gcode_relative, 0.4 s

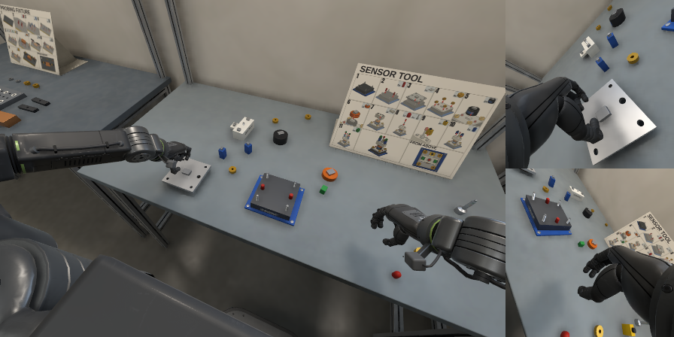R 410 -172 134, 1 0 -100, 87 49 1, 25, tips 13 21 104, 20 58 106, 5 58 105, -9 34 55, -18 32 50. L 456 407 65, 0 0 -100, -100 0 0, 21, tips 13 -16 91, 14 -63 91, 5 -36 63, -8 -34 56, -17 -33 50. Base. Head 22 50. Camera 124 29 593, 59 23 -77, 37 -93 0

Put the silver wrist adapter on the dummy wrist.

T1 G91 G1 X0.0 Y0.0 Z0.0 A0.0 B0.0 C0.0 S24.7
T2 G91 G1 X1.3 Y-0.6 Z-19.7 A0.2 B-0.4 C-0.5 S21.0
